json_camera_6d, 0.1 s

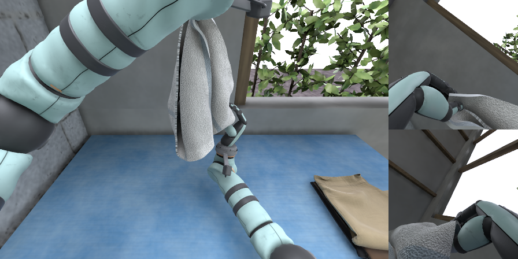R 92 -60 508, -45 -80 -40, 84 -53 11, 0, tips 13 33 104, 18 44 104, 3 41 106. L 5 -215 349, -3 15 99, 4 99 -15, 0, tips 15 -37 103, 18 -48 105, 6 -48 104. Base. Head 0 26. Camera 1387, 0 -84 -55
{"right": {"position": [0.092, -0.060, 0.508], "rotation": [0.304, 0.282, -0.910, 0.837, -0.535, 0.114], "gripper": 0.000, "thumb": [0.013, 0.033, 0.104], "index": [0.018, 0.044, 0.104], "middle": [0.003, 0.041, 0.106]}, "left": {"position": [0.005, -0.215, 0.349], "rotation": [0.999, -0.030, 0.038, 0.035, 0.988, -0.147], "gripper": 0.000, "thumb": [0.015, -0.037, 0.103], "index": [0.018, -0.048, 0.105], "middle": [0.006, -0.048, 0.104]}, "base": [0.000, 0.000, 0.000], "head": [0.002, 0.449]}

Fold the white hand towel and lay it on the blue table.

{"right": {"position": [0.097, -0.071, 0.502], "rotation": [0.214, 0.231, -0.949, 0.827, -0.560, 0.050], "gripper": 0.000, "thumb": [0.019, 0.071, 0.079], "index": [0.016, 0.020, 0.089], "middle": [0.005, 0.025, 0.096]}, "left": {"position": [-0.011, -0.202, 0.355], "rotation": [1.000, -0.006, 0.002, 0.006, 0.990, -0.140], "gripper": 0.000, "thumb": [0.019, -0.071, 0.079], "index": [0.016, -0.021, 0.089], "middle": [0.005, -0.037, 0.098]}, "base": [0.000, 0.000, 0.000], "head": [0.002, 0.449]}
